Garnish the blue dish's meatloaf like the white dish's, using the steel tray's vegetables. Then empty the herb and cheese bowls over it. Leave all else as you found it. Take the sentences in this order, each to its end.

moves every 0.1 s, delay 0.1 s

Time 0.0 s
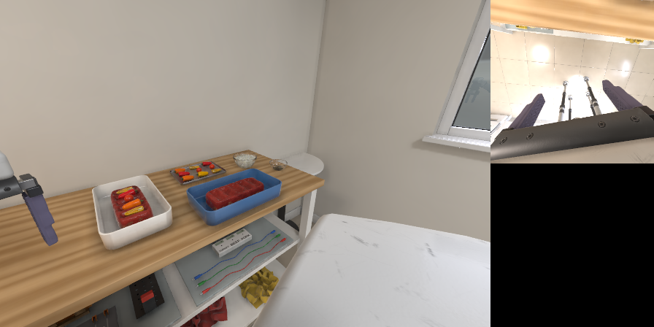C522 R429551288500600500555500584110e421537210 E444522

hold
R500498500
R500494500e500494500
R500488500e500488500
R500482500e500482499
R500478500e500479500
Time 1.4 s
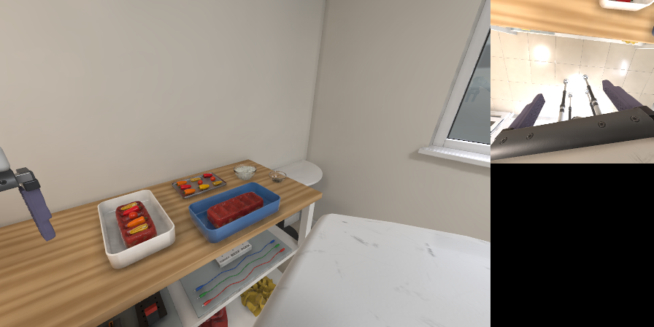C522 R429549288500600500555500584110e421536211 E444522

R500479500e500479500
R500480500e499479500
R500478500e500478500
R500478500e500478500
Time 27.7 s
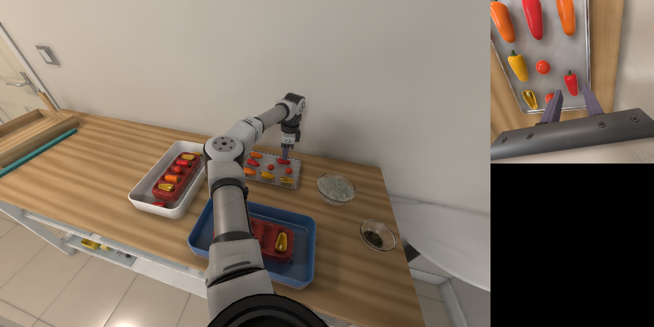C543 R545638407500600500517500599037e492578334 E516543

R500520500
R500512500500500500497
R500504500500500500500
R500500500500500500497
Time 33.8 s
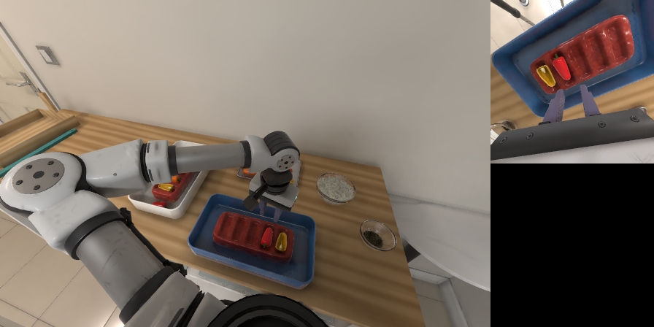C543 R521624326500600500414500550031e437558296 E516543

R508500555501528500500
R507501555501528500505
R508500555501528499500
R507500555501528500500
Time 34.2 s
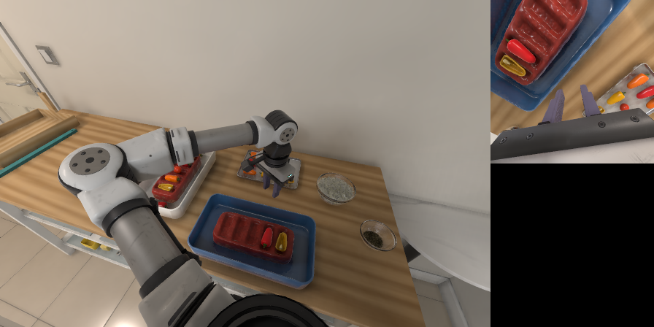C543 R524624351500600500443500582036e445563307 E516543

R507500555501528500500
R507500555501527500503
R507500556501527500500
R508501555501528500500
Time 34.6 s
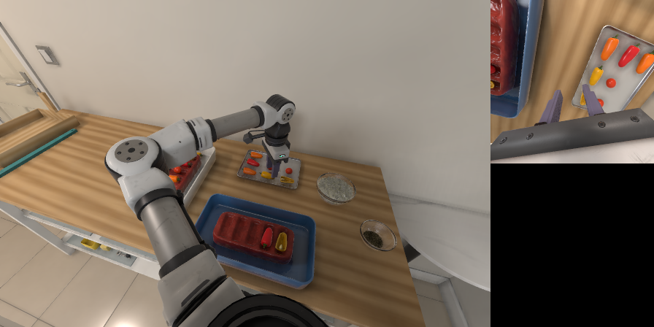C543 R527624373500600499478501598039e456567317 E516543

R508505553501528500500
R506510548501527500500
R504517534501521500500
R502522518501515500500
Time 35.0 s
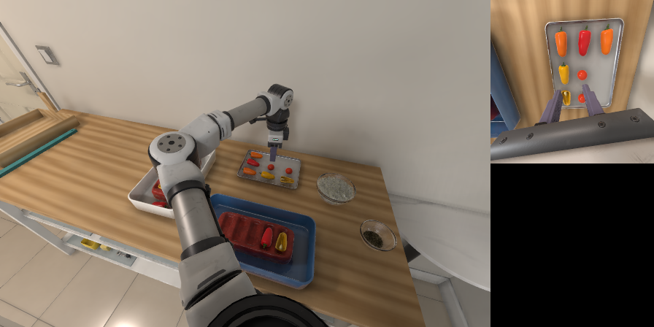C543 R529626393500600499516501599039e470570326 E516543

R500518506501508500500
R500510502
R500504500
hold
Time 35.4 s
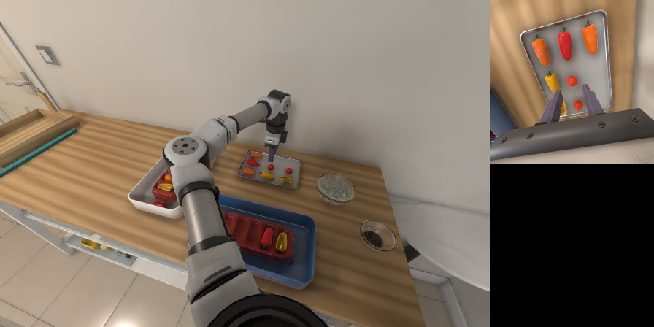C543 R530632398500600500530500595039e473574328 E516543

R500501500
hold
hold
R500511500
R501522499
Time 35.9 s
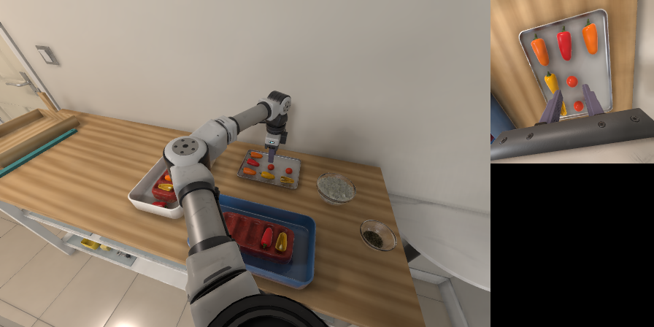C543 R530633398500600500529500596039e473574328 E516543

R501528499
R501526499500500500497
R500523500
R500520500500500500496
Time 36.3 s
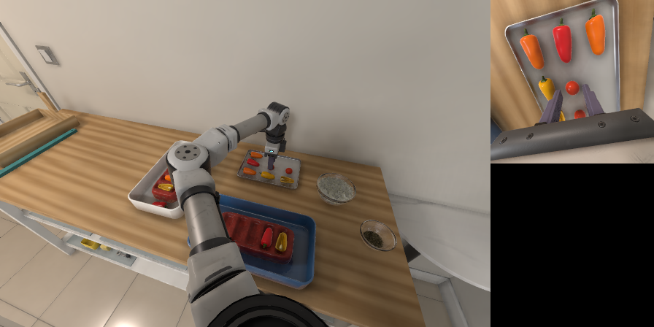C543 R530643398500600500530500596039e473579328 E516543

R500512500500500500497
hold
R500500500501500499497
R500500500
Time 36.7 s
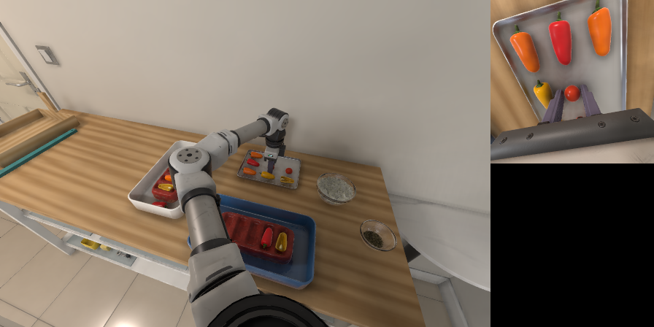C543 R530648398500600500530500596029e473581328 E516543

R500500500500500500497
hold
R500500500500500500497
hold
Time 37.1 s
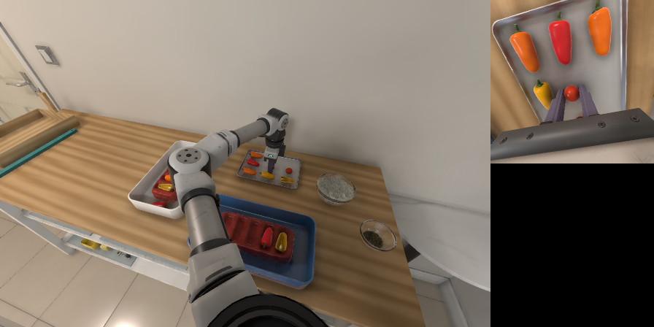C543 R530648398500600500530500595027e473581328 E516543

hold
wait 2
R500497501
R500493501
R500484501
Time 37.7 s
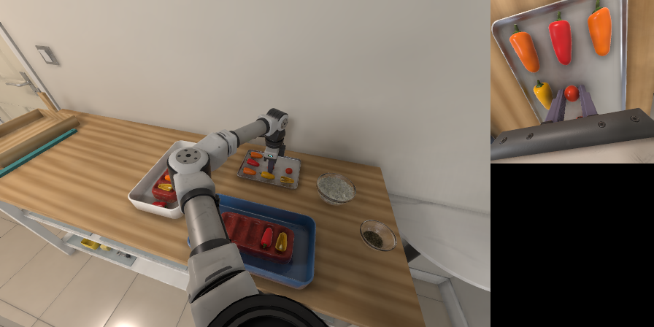C543 R530648398500600500530500596026e473581328 E516543

R500475500500501501500
R500463500500505501500
R500456497499511500500
R496457486499518500500
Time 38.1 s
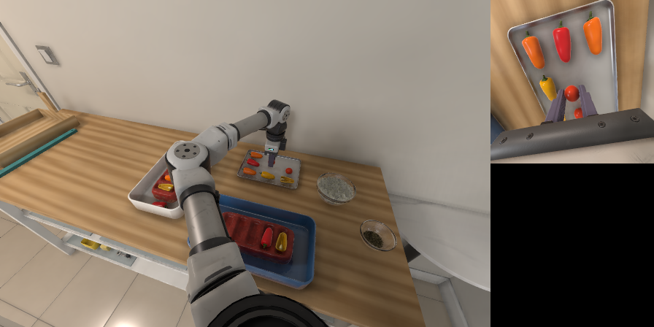C543 R530638398500600500532500595026e473577328 E516543

R492465472500524500500
R489480458500527500500e466491481
R487492450500528500500e461498477
R485500446499528500500e461502475
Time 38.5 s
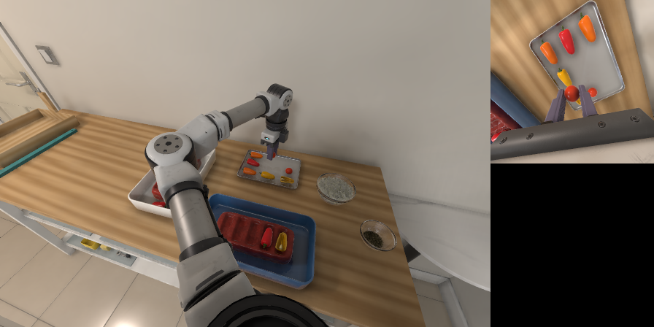C543 R528624391500600500555500584026e465569323 E516543

R485500445499528500500e463503474
R486501445499528500500
R486501445499528500500
R486501445499528500500
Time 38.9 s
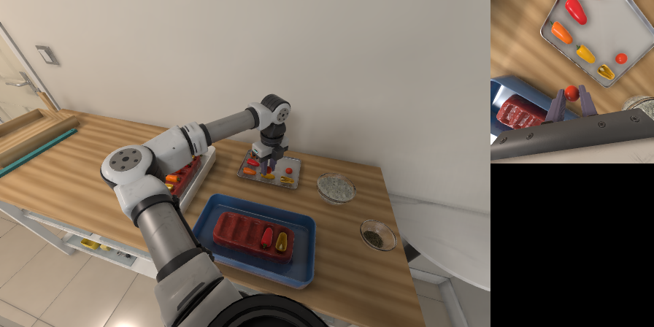C543 R522623367500600500585500553026e450570313 E516543

R486501445499528500500
R486501445499528500500
R485501445499528500500
R486500446499528500500
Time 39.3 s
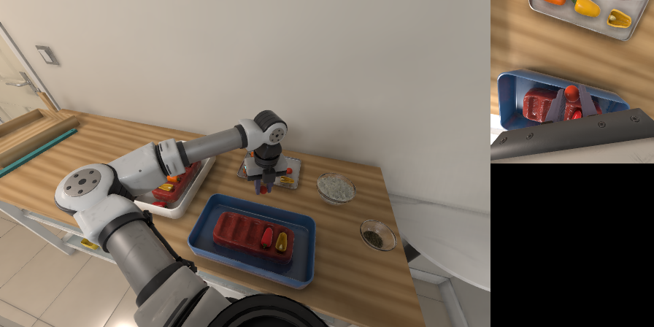C543 R517624345499600500599500516026e438571301 E516543

R487501448499528500500
R489505457499524500500
R492510469499518499500
R496510484499510499500
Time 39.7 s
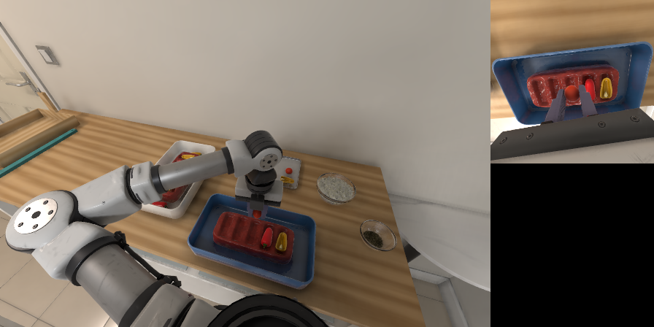C543 R511624325499600500598501479026e430574288 E516543

R499507495
R500504500
hold
hold
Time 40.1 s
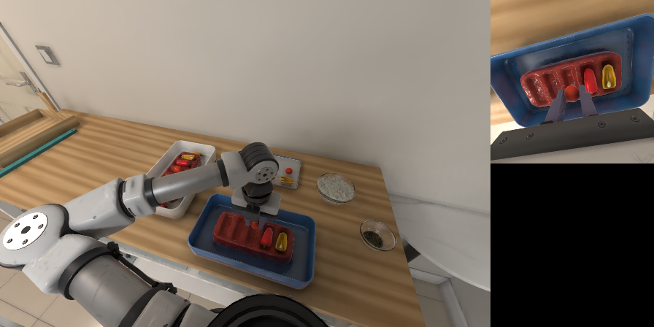C543 R510627321500600500596500471026e428577285 E516543

hold
R499511499
R498521499
R498524499
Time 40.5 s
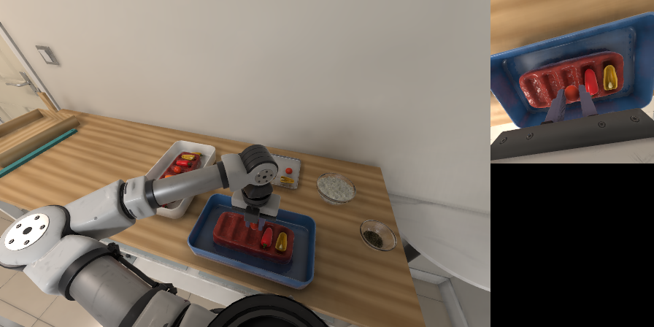C543 R510630321500600500596500471026e428578285 E516543

R499519500501500500506
R500511500
hold
hold
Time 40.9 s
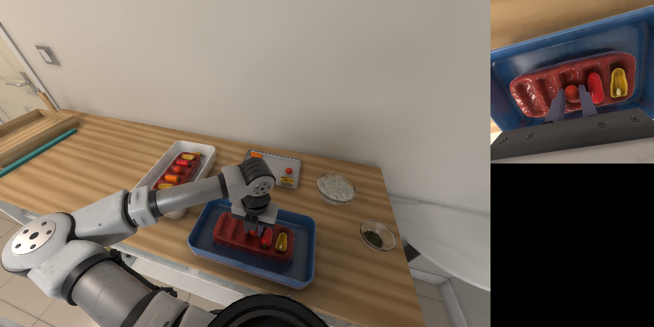C543 R509637321500600500596500471029e427582284 E516543

hold
hold
hold
R500489500
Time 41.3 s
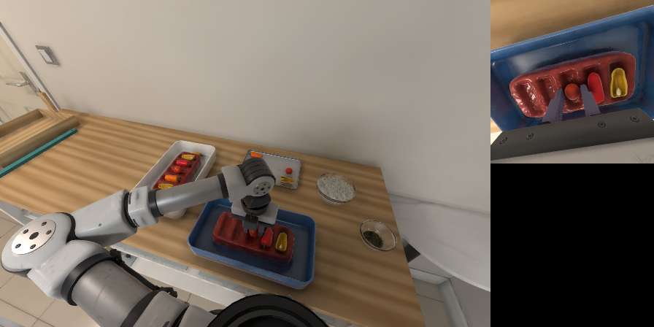C543 R510637321500600500596500471032e427582284 E516543

R500478501499499500500
R500469509499491500500
R499470520500482501500
R499480536500474501500
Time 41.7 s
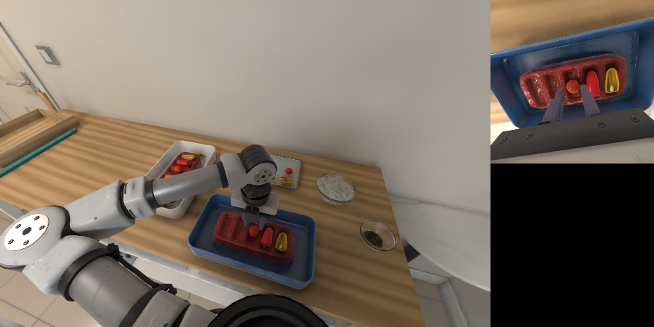C543 R510629322500600500597500475032e427578285 E516543

R499492548500470500503
R499499554500468500500
R498500556501468500504
R498500556501469500500
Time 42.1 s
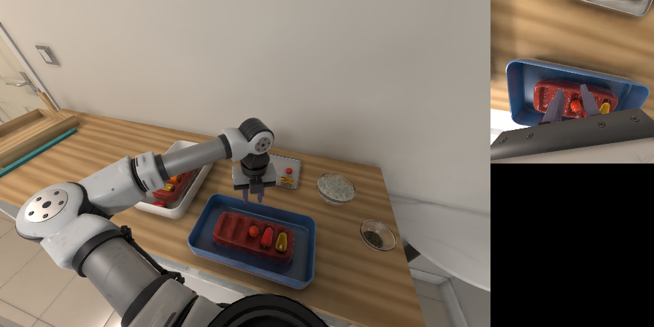C543 R509624342500600499598501519032e432572293 E516543

R498501556501469500500
R499501556500468500500
R499501556500468500500
R498500556501468500500
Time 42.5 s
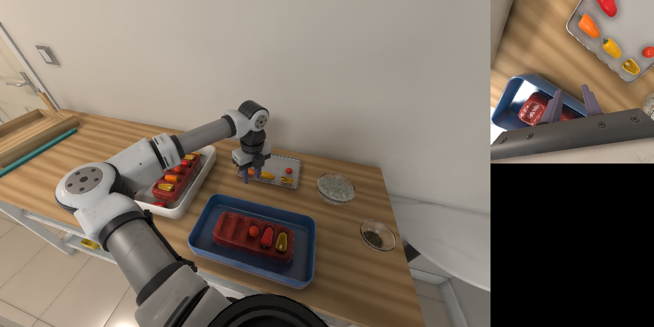C543 R508624364500600499580501559036e440571303 E516543

R498501556501468501503
R498504554501468501500
R499510549501470500500
R499518534501476500500
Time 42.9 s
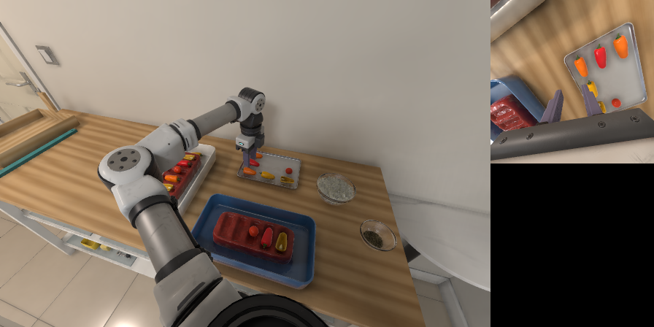C543 R507625385500600499547501588039e451570314 E516543

R499523518501483500500e509515509
R499519506
R500511502501497500500
R500504500
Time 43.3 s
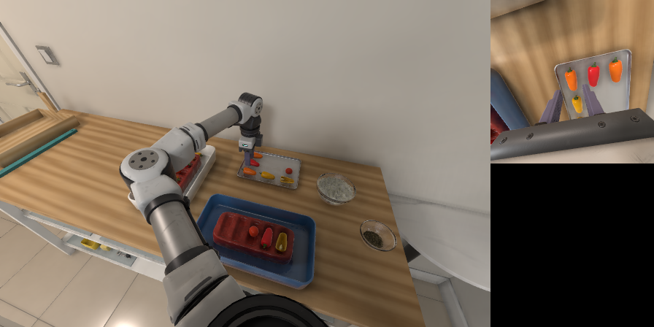C543 R507632392500600500528500596039e456574318 E516543

R500502500
hold
hold
hold
R499511498500501500500
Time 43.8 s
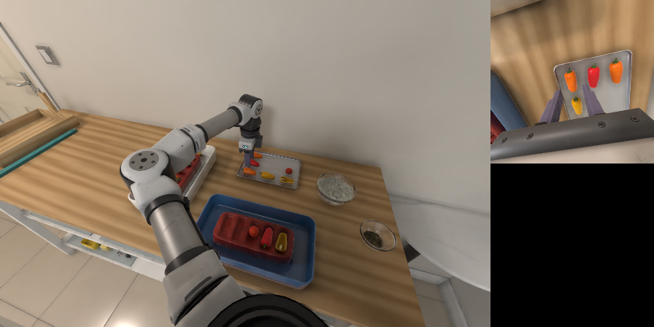C543 R507633392500600500528500596039e456575318 E516543

R499522498500502500500
R499529498
R500527500500502500497
R500524500500501500496
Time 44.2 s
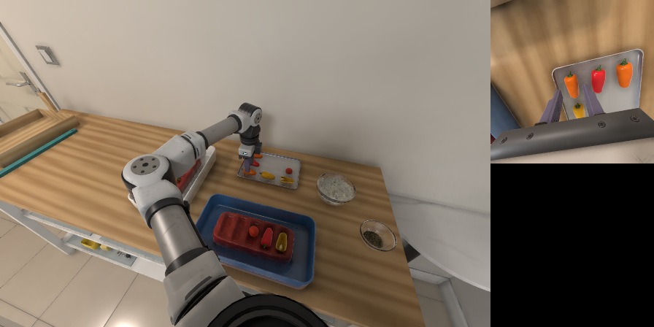C543 R507641392500600500530500595039e455578318 E516543

R500520500
R500512500
R500505500500500500497
hold
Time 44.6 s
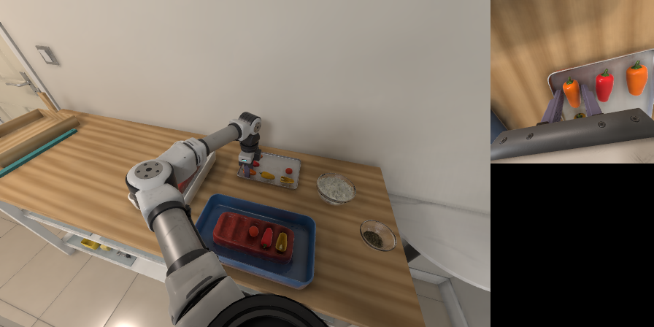C543 R507648392500600500531500595032e455582318 E516543

R500500500500500500497
hold
R500500500500500500497
hold
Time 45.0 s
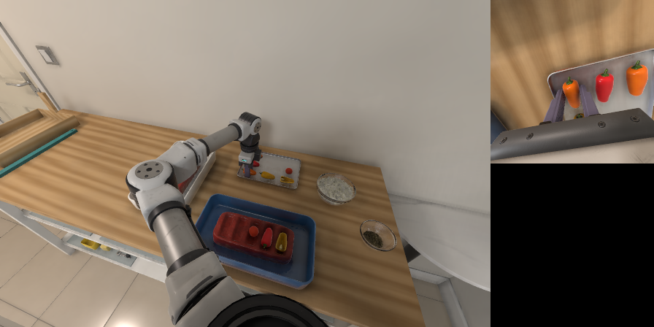C543 R507648392500600500531500595027e455582318 E516543

R500499500500500500497
hold
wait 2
R500498500
R500494500
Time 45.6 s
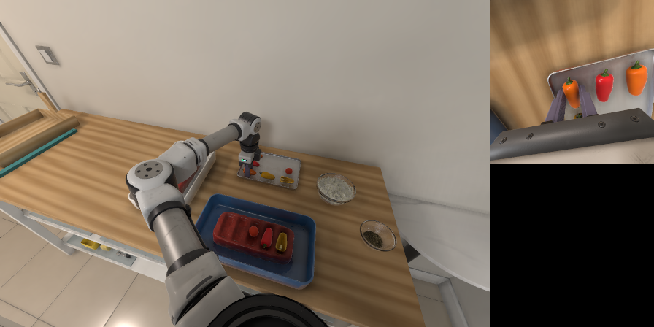C543 R507648392500600500531500595025e455582318 E516543

R501484500
R500474500500499500500
R500462500500493500500
R499455497500487500500
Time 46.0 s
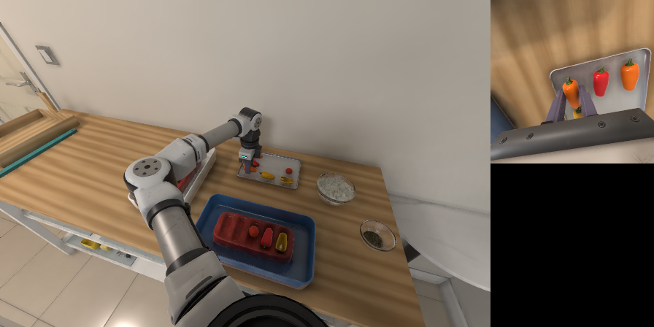C543 R507642392500600500530500595025e455579318 E516543

R498457485500479500500
R497465470500473500500
R495480456499469500500
R494492448499468500500
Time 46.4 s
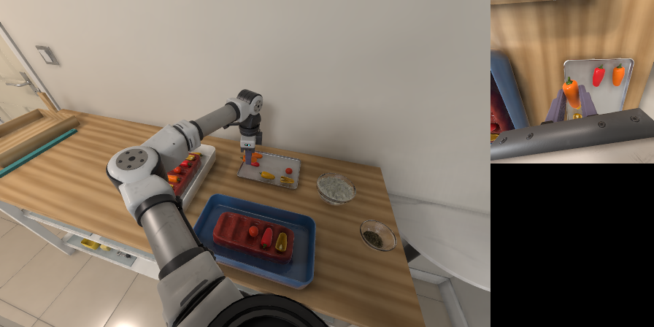C543 R506626386500600501504499600025e451570314 E516543

R493500444499467500500
R493501443499467500500e470496465
R493501442499468500500e473497465
R494501442499468500500
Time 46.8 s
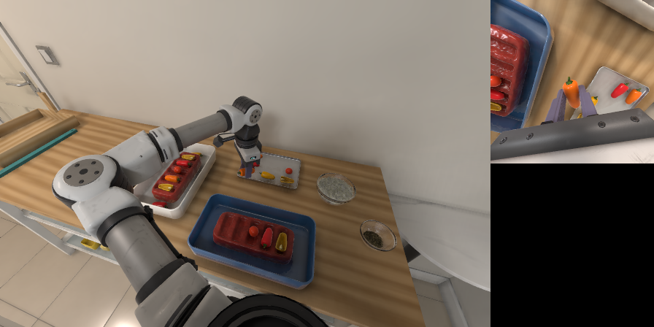C543 R504624365500600500460499592025e439567302 E516543

R494501442499468500500
R494500443499467500500
R493501443499467500500
R494502445499469500500
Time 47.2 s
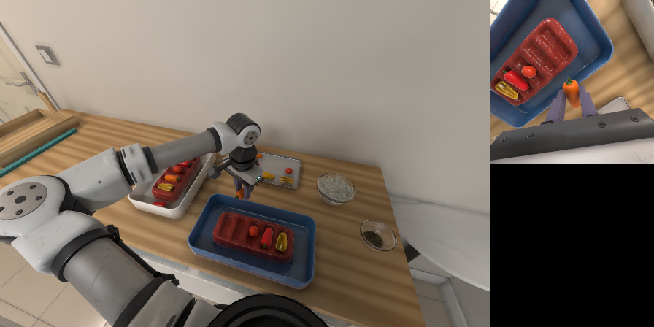C543 R501624342500600500424499565025e430563287 E516543

R495505455500473500500
R497509468500479500500
R498510484499488499500
R499507494
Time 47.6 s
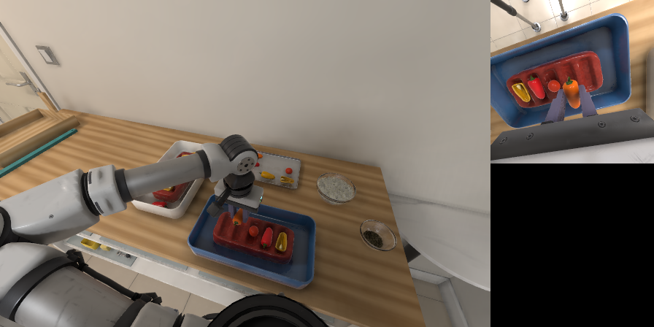C543 R499625324499600501406499533025e425560273 E516543

R500504500
hold
hold
hold
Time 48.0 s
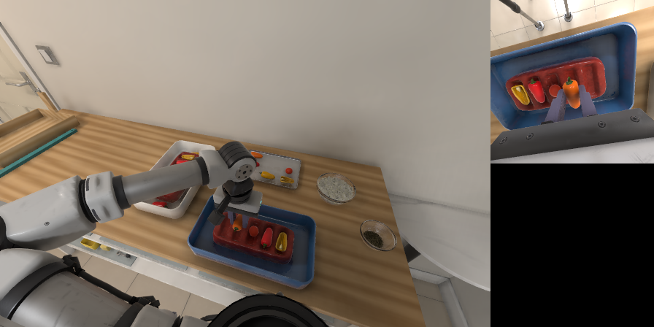C543 R499628323500600500404500529025e425561272 E516543

R499510500
R499520501501500500500
R499524501
R500519501500500501506
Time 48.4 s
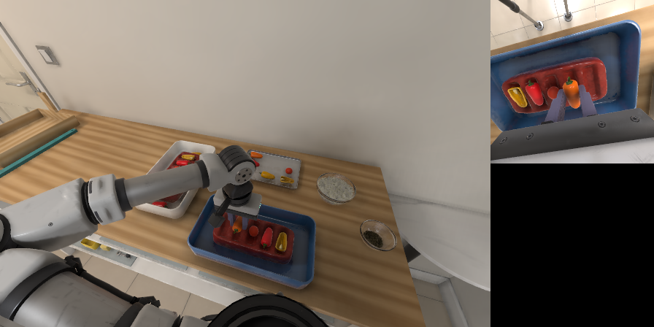C543 R499630323500600500404500529025e424563272 E516543

R500511500
R500504500500500500500
hold
hold
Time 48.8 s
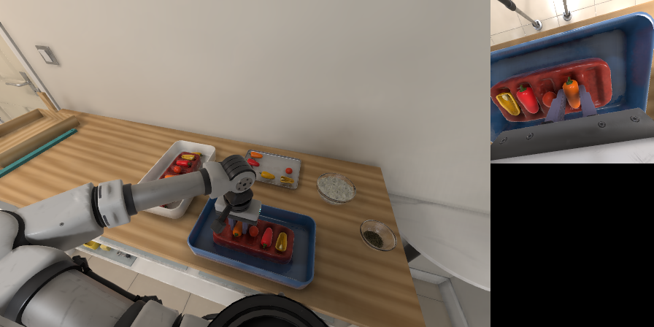C543 R499637323500600500404500529025e424565274 E516543

hold
hold
hold
hold
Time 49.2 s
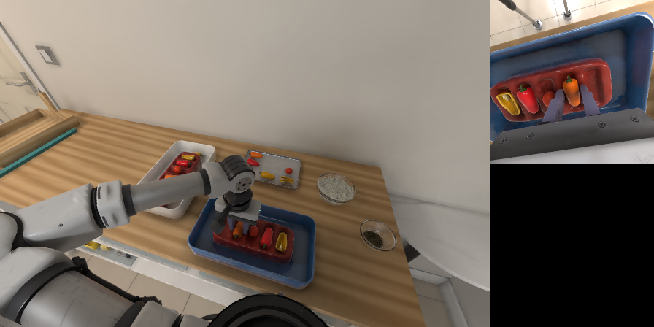C543 R499637323500600500404500529031e424565273 E516543

R500488500
R501477501500501500500
R506469508500509500500e504490506
R512469516500518500500e508493518
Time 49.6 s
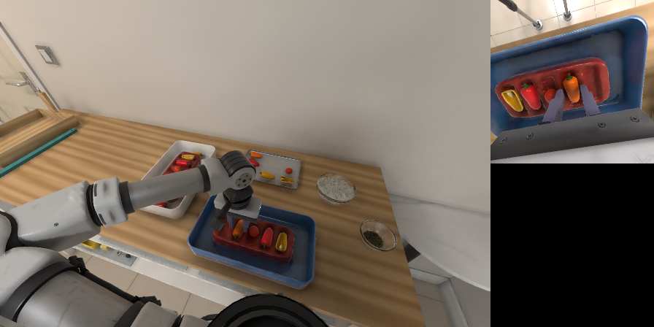C543 R499632323500600500405500530031e425563273 E516543

R522479529500525500500
R530492539500528500503
R535500544500530500500
R535501545501531500504
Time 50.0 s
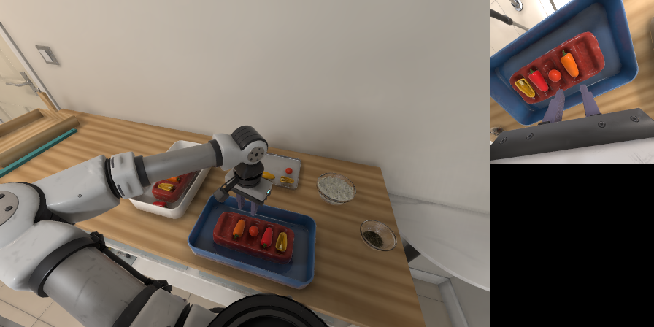C543 R507623333500600500418500557031e430561286 E516543

R534500544501531500500
R534500544501530500503
R535500545500530500500
R535500545500530499500
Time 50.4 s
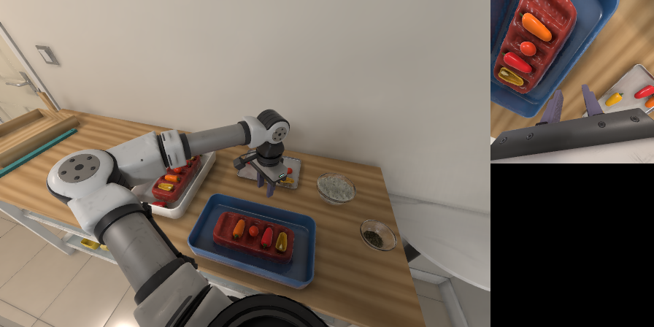C543 R519624349500600500445500583037e443564305 E516543

R535500545501530499500
R534500545501530500500
R533503543501531500500
R530509539501530500503
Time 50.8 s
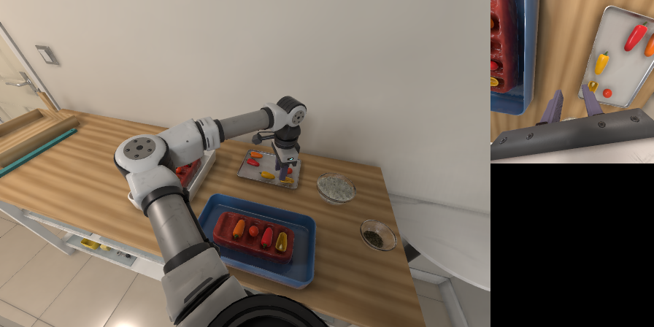C543 R535624369500600500489500599037e459567320 E516543

R520518527501524500500
R510523515501516500500
R503518506501508499500
R501510502
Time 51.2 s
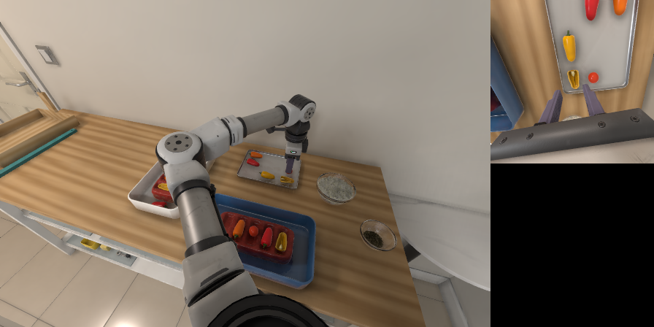C543 R543630380499600499522501597040e471571327 E516543

R500504500
hold
R499501500
hold
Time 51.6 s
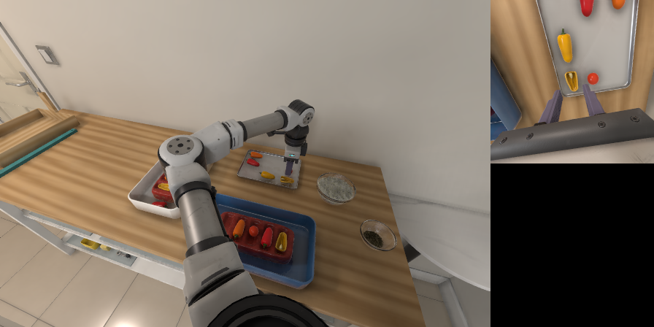C543 R544632381500600500525500597040e471573327 E516543

hold
hold
R501511500
R501522500
R501529500
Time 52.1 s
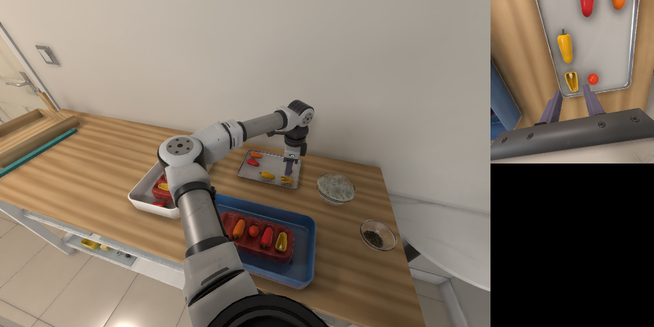C543 R544634381500600500525500597040e471573327 E516543

R500527500500500501497
R500524500
R500520500500500500500
R500512501
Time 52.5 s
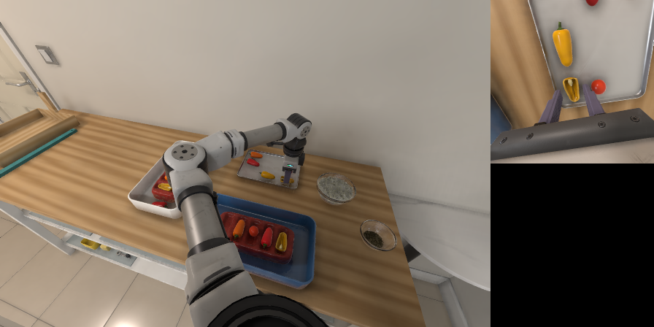C543 R544645381499600500525500597039e472579328 E516543

R500504500500500500497
R500500500
R500500500500500500497
hold
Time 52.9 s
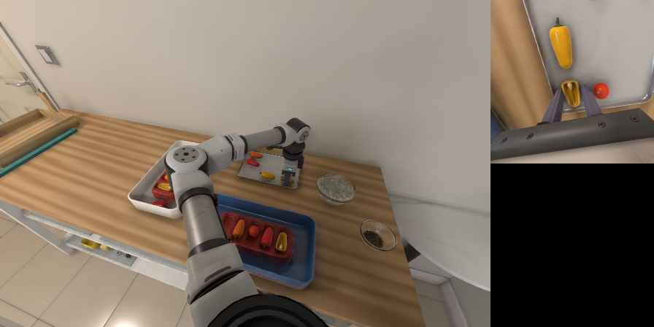C543 R544648381499600500525500597034e472580328 E516543

R500500500500500500497
hold
hold
R500500500500500500497
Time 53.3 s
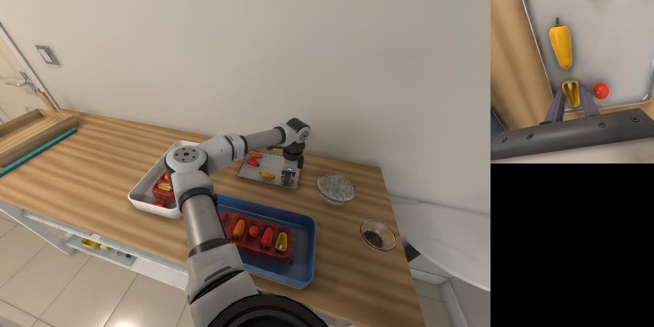C543 R544648381500600500525500597028e472580328 E516543

hold
hold
R499497500
R499493500500500499500
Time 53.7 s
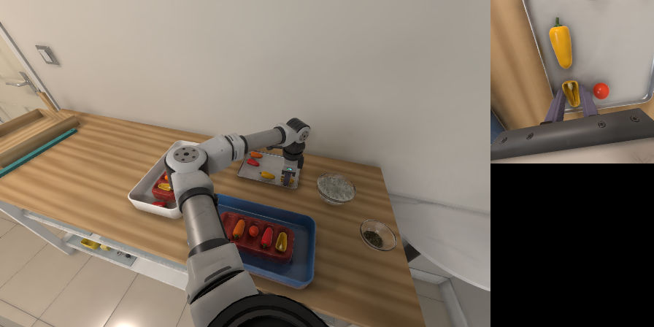C543 R544648381500600500525500597027e472580328 E516543

R499484500
R500475500500499500500
R500464500500495500500
R499457498500490500500
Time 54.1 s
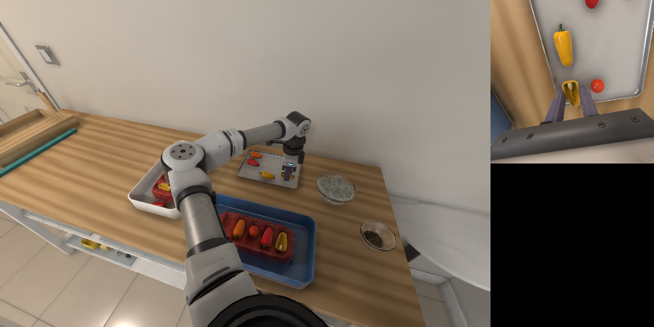C543 R544640381500600500524500597027e471577327 E516543

R490457491500483500500
R481464481500477500500
R470479472499473500500e467488480
R465491465499473500500e460493474
